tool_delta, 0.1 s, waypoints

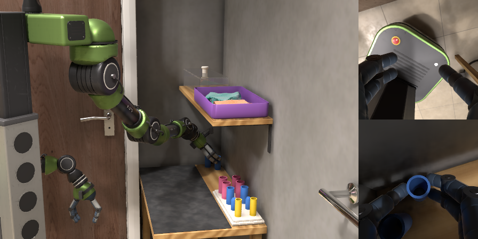R 174 686 2020, 69 72 -5, -7 0 -100, 22, tips 0 -20 145, 12 19 146, -12 19 147. L -371 836 1704, 0 100 0, 98 0 -18, 56, tips 0 37 145, 12 -36 147, -12 -36 146. Base. Camera 1480, 0 24 97, 100 0 0

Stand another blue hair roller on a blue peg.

R500500500500500500486t500509497i500494498m500492498 L500501500499500500500i500499500m500500500 B500500500
